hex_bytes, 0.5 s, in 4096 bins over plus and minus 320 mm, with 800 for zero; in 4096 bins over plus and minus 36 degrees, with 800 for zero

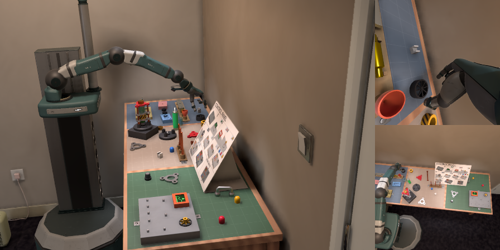R 43 793 2295, 22 94 -28, 79 0 61, 42, tips 15 8 124, 15 85 126, 6 44 74. Base. Camera 867, -1 36 93, 100 4 0

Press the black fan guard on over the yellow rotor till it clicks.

8547F590C80080080090C800800800800800800800800800800800800
